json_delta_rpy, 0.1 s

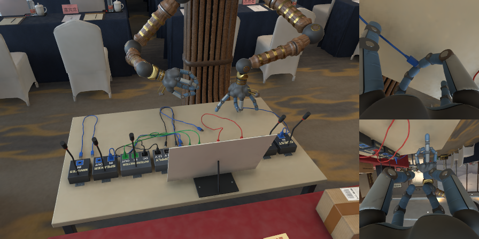R 529 -267 224, 10 90 -42, -59 39 70, 38, tips 0 -29 179, 29 0 179, 0 28 179, -29 0 179. L 512 7 36, 0 0 -100, 99 -13 0, 5, tips 0 12 161, 121 0 175, -1 -13 160, -122 0 174. Base. Camera 1772 -589 965, -79 15 -60, 19 98 0

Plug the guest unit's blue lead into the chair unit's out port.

{"left": {"position": {"x": 0.3, "y": -0.9, "z": 3.2}, "rotation": {"roll": 0.0, "pitch": 0.0, "yaw": 4.1}, "grip": 0.00, "ring": {"ring_x": 1.1, "ring_y": 0.0, "ring_z": 0.1}}}
